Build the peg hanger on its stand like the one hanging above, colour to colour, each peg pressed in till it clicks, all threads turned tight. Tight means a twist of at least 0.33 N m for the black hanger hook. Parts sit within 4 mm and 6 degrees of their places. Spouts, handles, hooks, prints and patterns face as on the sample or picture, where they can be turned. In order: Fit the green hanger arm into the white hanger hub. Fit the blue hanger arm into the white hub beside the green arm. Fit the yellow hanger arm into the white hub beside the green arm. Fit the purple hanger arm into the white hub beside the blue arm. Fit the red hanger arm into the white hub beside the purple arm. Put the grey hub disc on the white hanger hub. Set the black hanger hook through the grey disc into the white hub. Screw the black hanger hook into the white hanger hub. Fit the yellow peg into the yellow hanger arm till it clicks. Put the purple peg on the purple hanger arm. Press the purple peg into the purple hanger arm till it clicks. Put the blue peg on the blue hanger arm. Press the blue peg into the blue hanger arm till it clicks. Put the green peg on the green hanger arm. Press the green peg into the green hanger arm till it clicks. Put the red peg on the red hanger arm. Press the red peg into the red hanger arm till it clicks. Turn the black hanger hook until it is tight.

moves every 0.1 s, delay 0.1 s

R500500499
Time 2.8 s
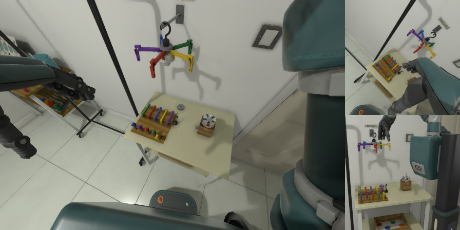C553 R453540277500600500512500599096t515488623i521606624m504606625r487607622l472604602e529488279

Rm500498500
Ri498500500m500481499r500489501l500498501
Ri496500500m500456485r500458494l502476507
Ri495500500m502446462r502437467l506446496
Rm502461457r503452448l507440467
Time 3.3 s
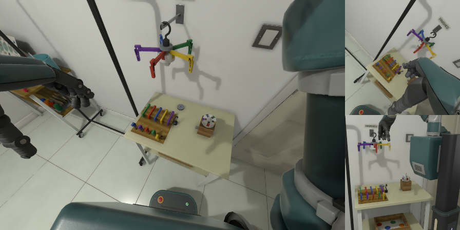C553 R453540277500600500512500599080t515488623i517606624m504559607r488560612l475574609e529488279

Ri498500500m502484471l504464455
Rl501491466
Rm500499494l500501486
Rm500500495r500500495l501501494
